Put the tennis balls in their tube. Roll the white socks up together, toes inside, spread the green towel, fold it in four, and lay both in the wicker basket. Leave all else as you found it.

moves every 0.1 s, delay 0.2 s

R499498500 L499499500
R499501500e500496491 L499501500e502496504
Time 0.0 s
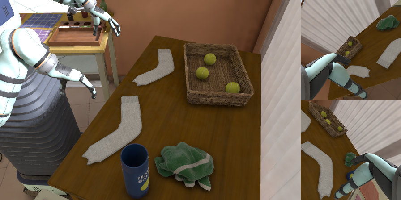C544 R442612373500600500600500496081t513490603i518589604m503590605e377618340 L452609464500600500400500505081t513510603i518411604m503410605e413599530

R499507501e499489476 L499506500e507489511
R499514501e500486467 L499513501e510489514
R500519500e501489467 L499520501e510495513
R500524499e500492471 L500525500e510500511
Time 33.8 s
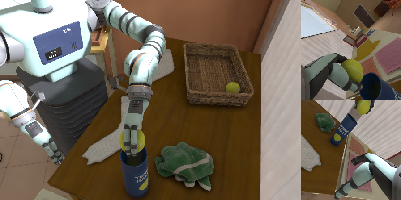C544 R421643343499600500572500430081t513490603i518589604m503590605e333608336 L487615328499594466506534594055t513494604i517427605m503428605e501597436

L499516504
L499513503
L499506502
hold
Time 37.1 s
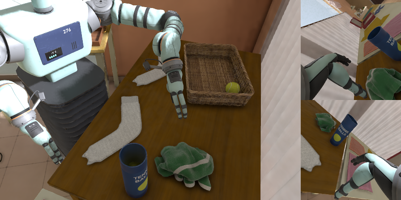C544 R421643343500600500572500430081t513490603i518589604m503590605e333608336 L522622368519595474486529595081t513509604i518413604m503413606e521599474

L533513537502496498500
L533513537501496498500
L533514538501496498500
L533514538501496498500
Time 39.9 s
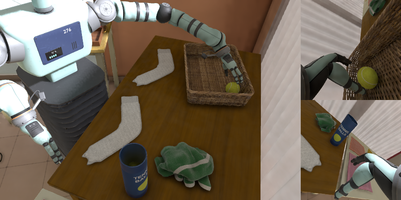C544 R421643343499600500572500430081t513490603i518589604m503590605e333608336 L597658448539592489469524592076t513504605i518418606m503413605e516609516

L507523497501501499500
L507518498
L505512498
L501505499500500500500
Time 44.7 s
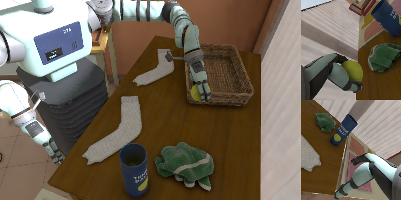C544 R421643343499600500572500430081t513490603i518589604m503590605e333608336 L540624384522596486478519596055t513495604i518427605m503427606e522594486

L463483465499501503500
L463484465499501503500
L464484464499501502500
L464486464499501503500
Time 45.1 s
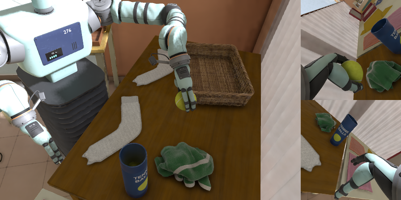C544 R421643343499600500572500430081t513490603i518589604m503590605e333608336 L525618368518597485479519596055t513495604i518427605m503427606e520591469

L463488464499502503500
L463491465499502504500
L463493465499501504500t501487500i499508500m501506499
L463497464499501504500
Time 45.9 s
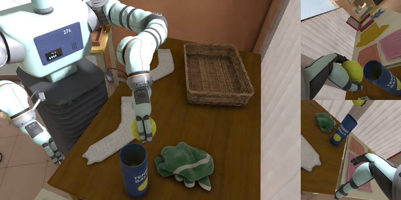C544 R421644343499600500572500430081t513490603i518589604m503590605e333608336 L492612335506598484480517597055t513495604i518427605m504427605e501587436

hold
hold
hold
hold
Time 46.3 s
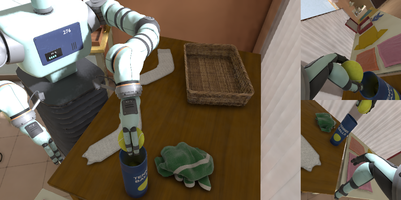C544 R421644343499600500572500430081t513490603i518589604m503590605e333608336 L486613329504599483481517597055t513495604i518427605m504427605e496587430

hold
hold
L501498503
hold
hold
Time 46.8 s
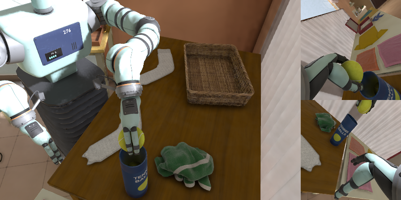C544 R421644343499600500572500430081t513490603i518589604m503590605e333608336 L486613329504598483481517597055t513495604i518427605m504427605e496587430

hold
L499506502
L498513502
L499518502
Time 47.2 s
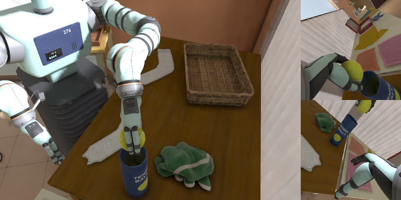C544 R421643343499600500572500430081t513490603i518589604m503590605e333608336 L487613329504598483481518597055t513495604i518427605m504427605e496587431

L499520502e500509501
L499519503
L499515503
L499508502
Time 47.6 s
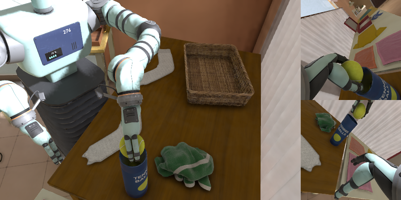C544 R421643342499600500572500430081t513490603i518589604m503590605e333608336 L486622329504598483481518597055t513495604i518427605m504427605e497591431

hold
L500499502
hold
hold
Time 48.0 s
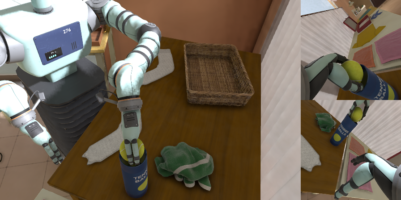C544 R421644343499600500572500430081t513490603i518589604m503590605e333608336 L486625329504598483481517597055t513495604i518427605m504427605e497594432

hold
Rt500505501i500495501m500494500 Lt500493500i500504500m500503500
Rt500511501i500489501m500489500 Lt499500500i500501500m500501500
Rt500511501i500488501m500488500 Lt500501500i500499500m500499500
Rt500512500i500489500m500488500 Lt500501500i500498500m500498500
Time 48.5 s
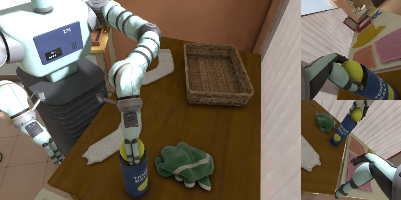C544 R421644343499600500572500430081t513492604i518586605m503586605e333608336 L486625329504598483481517597056t513495604i518427605m504427606e497594432

Rt500511500i500489500m500488500 Lt500501500i500498500m500498500
Rt500504500i500498500m500499500 Lt500502500i500497500m500497500
Rt501517498i500489499m500494499 Lt500509500i500491500m500491500
Rt500504500i500497500m500497500 Lt500512499i500490500m500490500
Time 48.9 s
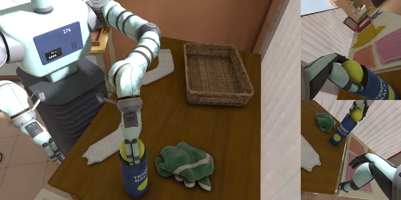C544 R421644343499600500572500430052t513507605i518571606m503571605e333608336 L486625329504598483481517597061t513497604i518424605m504425606e497594432

Rt500512499i500492499m500493499 Lt500512498
Rt499496500i500502500m500499500 Lt500505499
R497498500500498500500 L499492503t500500501
R493499497500494500500 L497482506t500497501
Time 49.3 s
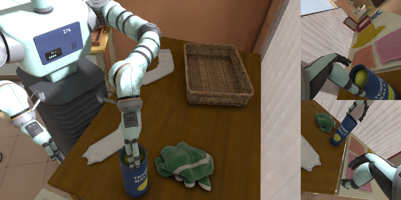C544 R421643343499600500572500430036t513517604i518564605m504567605e333608336 L486625329504598483481517597081t513509603i518414605m504415606e497594432

R487500494500489500500 L490477515500502500500
R482499491500485500500 L480477528501505500500
R480499489500483500500 L474484537503507500500
R480499489500481500500e470480518 L471494542504510500500
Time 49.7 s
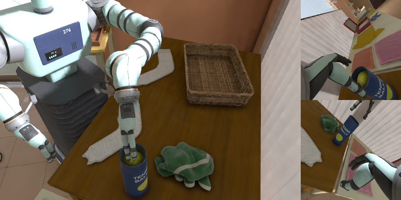C544 R417644340499600500580501440043t512512604i518567605m503568605e327605339 L483619333503598483483517597081t513508604i518414605m504414606e499591433

R480499488500481500500e476486517 L471504543504511500500
R480500488499482500500 L471511543504512500500
R480500488499482500500 L472517541505512500500
R479500488500481500500 L473522539505512500500
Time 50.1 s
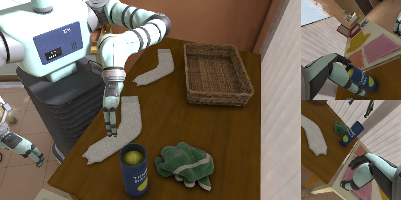C544 R408644335500600500593501464044t512511604i518567605m503568605e314596347 L471618351502599487497513599081t513507604i518414605m504414606e507589442

R479500488500481500500 L473527537505513501500
R479499489499481500500 L475531535505513501500
R480499489499481501500 L476533534505513500500
R480500489500482501500 L477534534504513500500
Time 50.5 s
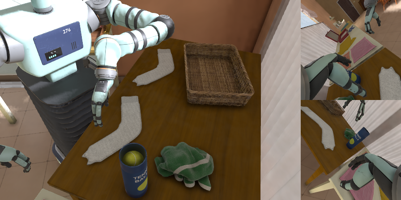C544 R399645329500600500600500491044t512511604i518567605m503568605e307600353 L459628367500600493516507599081t513507604i518414605m504414606e511594449

R482500490500484500500 L480530529504511500500
R485499493500487500500 L484523523503508500500
R490499496499491501500 L489514515502506500500
R496499499
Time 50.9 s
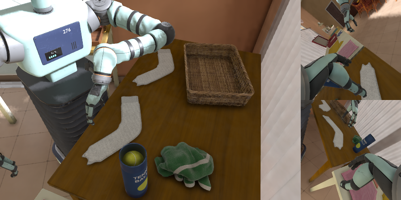C544 R391645324501600500599499517044t512511604i518567605m503568605e306604355 L450643380500600498532502595081t513507604i518414605m504414606e513603453

hold
hold
hold
L500499502
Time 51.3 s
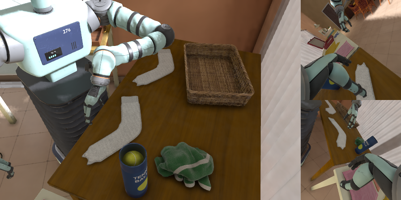C544 R389645323500600500597500522044t512511604i518567605m503568605e306605354 L448645383500600500536500593081t513507604i518414605m504414606e513605453

R500497502
R500496503
hold
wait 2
B500501502
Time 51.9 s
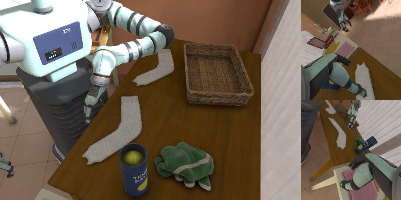C544 R389645323500600500597500522044t512511604i518567605m503568605e306604354 L448645383500600500536500593081t513507604i518414605m504414606e513605453

B498503512
B495506526
R500497503500500500500 B493509540
B491512553
B488515562
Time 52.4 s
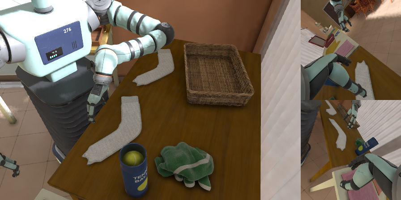C544 R394645324500600500597500526044t512511604i518567605m503568605e310604353 L451646386500600500532500595081t513507604i518414605m504414606e513605460

B487516568
R499498502 B487516570
B487516569
B488515564
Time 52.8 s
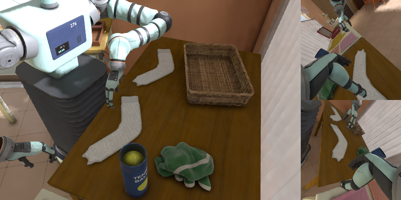C544 R420645335500600500590500543044t512511604i518567605m503568605e331604348 L464645407500600500514500599081t513507604i518414605m504414606e512605490

B490513555
B493510543
B495507530
B497504515
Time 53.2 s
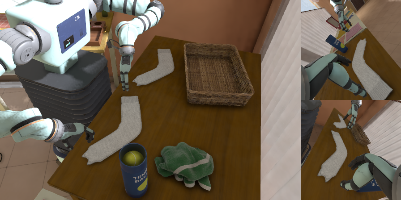C544 R443645352500600500580500560044t512511604i518567605m503568605e355604346 L473645430500600499495501600081t513507604i518414605m504414606e504605520

hold
hold
hold
hold
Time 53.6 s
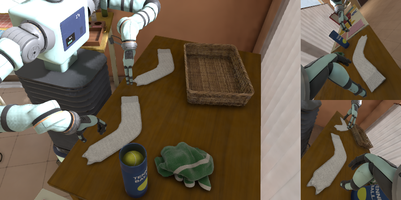C544 R450645357500600500577500564044t512511604i518567605m503568605e362604347 L475645437500600499489501599081t513507604i518414605m504414606e501605529

hold
hold
L499498501
hold
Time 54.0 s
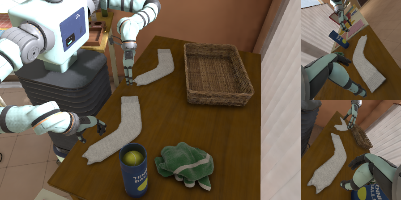C544 R450645357500600500577500564044t512511604i518567605m503568605e361604347 L475645437500600500489500599081t513507604i518414605m504414606e501605529

hold
R498503502t500501500i500499500m500499500 L499504501t500498501
R496509503t501503500i500498500 L499510502t500492500i500505500m500506500
R493516503t501511499i500493499m500497500 L498516502t500487500i500510500m500511500
